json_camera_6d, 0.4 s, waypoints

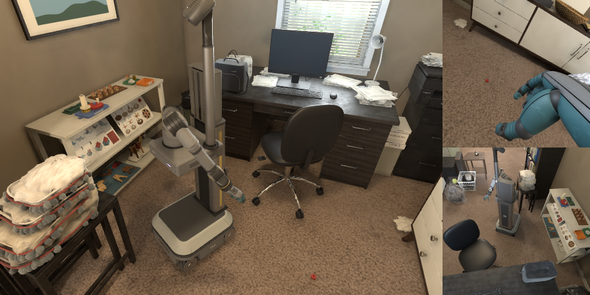R 85 269 1379, 8 62 78, 85 36 -38, 31, tips 13 10 104, 13 69 105, 5 37 63. Base. Camera 1644, 0 -83 -56
{"arm": {"position": [0.085, 0.269, 1.379], "rotation": [0.515, -0.695, 0.503, 0.853, 0.359, -0.378], "gripper": 0.031, "thumb": [0.013, 0.010, 0.104], "index": [0.013, 0.069, 0.105], "middle": [0.005, 0.037, 0.063]}, "base": [0.000, 0.000, 0.000]}

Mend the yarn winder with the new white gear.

{"arm": {"position": [0.085, 0.269, 1.379], "rotation": [0.519, -0.692, 0.502, 0.851, 0.361, -0.381], "gripper": 0.031, "thumb": [0.013, 0.010, 0.104], "index": [0.013, 0.069, 0.105], "middle": [0.005, 0.036, 0.062]}, "base": [-0.015, 0.126, 0.209]}
